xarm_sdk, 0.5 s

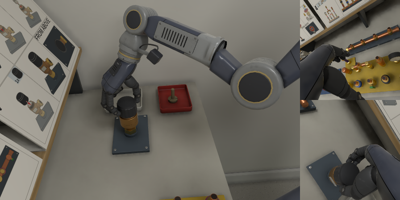R 486 -524 126, -17 -2 -98, 98 13 -17, 49, tips 15 14 124, 24 78 125, 6 78 125, -10 43 56, -22 42 51. L 425 -52 263, 0 0 -100, -100 0 0, 96, tips 15 12 123, 21 -106 124, 4 -106 125, -13 -107 122, -28 -104 102. Base. Camera 582 4 591, -23 -73 -65, -94 35 -6
right.set_servo_cartesian([485.9, -523.9, 126.1, -170.0, -0.2, 97.8])
right.set_gripper_position(438)
right.move_thumb(14.5, 13.6, 124.4)
right.move_index(24.1, 78.0, 125.1)
right.move_middle(6.3, 78.1, 125.0)
right.move_ring(-10.0, 43.0, 55.9)
right.move_little(-21.9, 42.2, 50.7)
left.set_servo_cartesian([424.8, -51.7, 263.2, 179.9, 0.1, -90.0])
left.set_gripper_position(850)
left.move_thumb(15.0, 12.0, 123.1)
left.move_index(21.1, -105.7, 124.2)
left.move_middle(4.0, -106.2, 125.3)
left.move_ring(-12.5, -106.9, 121.5)
left.move_little(-28.2, -104.4, 102.2)
base.move(0.0, 0.0, 0.0)

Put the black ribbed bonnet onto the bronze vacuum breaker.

right.set_servo_cartesian([486.4, -524.7, 124.9, -170.1, -0.1, 33.8])
right.set_gripper_position(304)
right.move_thumb(17.2, 46.5, 116.3)
right.move_index(22.5, 61.8, 122.1)
right.move_middle(5.9, 60.5, 120.2)
right.move_ring(-10.2, 43.2, 55.8)
right.move_little(-21.2, 41.3, 51.3)
left.set_servo_cartesian([425.0, -51.9, 263.1, 179.9, 0.1, -90.0])
base.move(0.1, 0.0, 0.0)
